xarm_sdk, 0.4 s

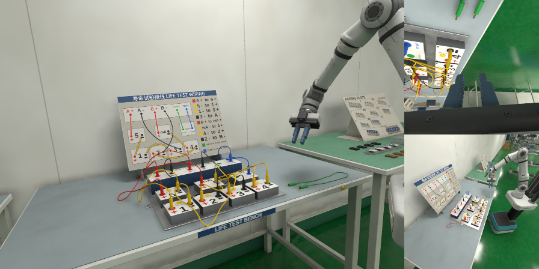R 464 -98 194, 10 67 -74, -99 14 -1, 23. Base. Camera 225 874 421, 58 -79 -19, -81 -58 -7
arm.set_servo_cartesian([464.4, -98.1, 194.4, -179.5, 42.3, -97.7])
arm.set_gripper_position(174)
base.move(0.0, 0.0, 0.0)

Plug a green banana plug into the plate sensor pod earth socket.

arm.set_servo_cartesian([440.1, -90.6, 148.2, -179.4, 53.5, -120.3])
